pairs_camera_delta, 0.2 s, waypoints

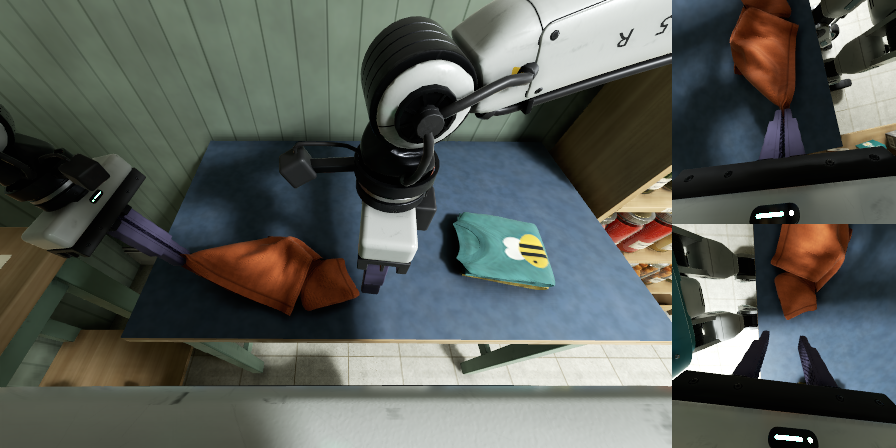R 52 62 377, 1 58 81, 13 -81 58, 50. L -267 53 437, 29 56 78, -11 83 -55, 3. Base. Head 0 54. Camera 480, 0 -58 -81

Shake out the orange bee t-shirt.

R: position x=-53 y=+14 z=+8 rotation rx=+0.0 ry=-0.2 rz=+0.4 | L: position x=-1 y=-1 z=+0 rotation rx=+0.9 ry=+6.6 rz=-1.7 grip=-3 | base forward=-1 left=+0 turn_left=+0.0
